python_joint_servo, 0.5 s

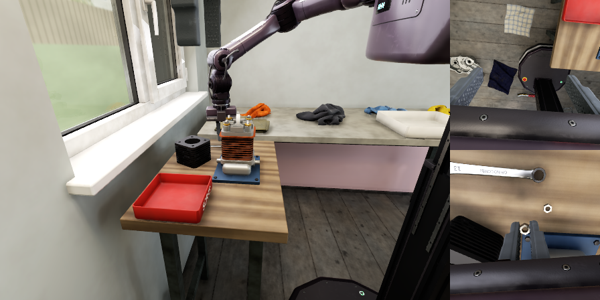R joints 80 49 -111 78 -61 0 21, 505 -330 69, -1 0 -100, -99 -16 1, 12. L joints 143 45 -128 115 -78 33 150, 434 226 399, 0 0 -100, 0 -100 0, 110. Torso joints 837. Base. Camera 369 512 383, 14 -91 -40, -99 -14 -2
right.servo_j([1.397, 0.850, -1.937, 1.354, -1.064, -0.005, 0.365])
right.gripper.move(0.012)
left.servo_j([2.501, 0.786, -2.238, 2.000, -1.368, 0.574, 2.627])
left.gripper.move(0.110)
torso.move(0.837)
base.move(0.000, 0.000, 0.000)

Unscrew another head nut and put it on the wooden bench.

right.servo_j([1.263, 0.771, -1.928, 1.196, -0.959, -0.013, 0.429])
right.gripper.move(0.022)
base.move(0.000, 0.000, -0.001)
